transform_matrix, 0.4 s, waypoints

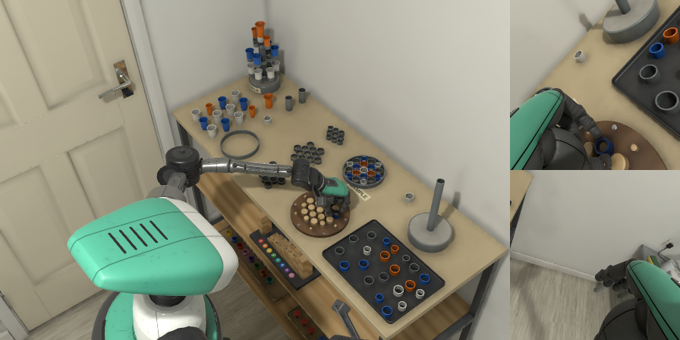R 454 -229 262, 0 0 -100, 100 0 0, 96, tips 15 -12 123, 21 106 124, 4 106 125, -13 107 122, -28 104 102. L 555 391 41, 1 -1 -100, -100 -10 -1, 13, tips 15 -26 125, 16 -63 126, 7 -44 64, -10 -42 58, -22 -41 52. Base. Camera 154 -680 1395, 11 69 -71, 97 -23 -8
right matrix: 0.001 1.000 -0.001 0.454 1.000 -0.001 0.000 -0.229 0.000 -0.001 -1.000 0.262; gripper: 0.096; thumb: 0.015 -0.012 0.123; index: 0.021 0.106 0.124; middle: 0.004 0.106 0.125; ring: -0.013 0.107 0.122; little: -0.028 0.104 0.102
left matrix: 0.096 -0.995 0.012 0.555 -0.995 -0.096 -0.013 0.391 0.014 -0.011 -1.000 0.041; gripper: 0.013; thumb: 0.015 -0.026 0.125; index: 0.016 -0.063 0.126; middle: 0.007 -0.044 0.064; ring: -0.010 -0.042 0.058; little: -0.022 -0.041 0.052
base: 0.000 0.000 0.000

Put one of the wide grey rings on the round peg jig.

right matrix: 0.000 1.000 0.000 0.454 1.000 0.000 0.000 -0.229 0.000 0.000 -1.000 0.262
left matrix: 0.096 -0.995 0.012 0.563 -0.995 -0.096 -0.013 0.380 0.014 -0.011 -1.000 0.059; gripper: 0.025; thumb: 0.015 -0.019 0.125; index: 0.015 -0.075 0.126; middle: 0.007 -0.043 0.073; ring: -0.010 -0.040 0.064; little: -0.021 -0.038 0.057
base: 0.001 0.000 0.000
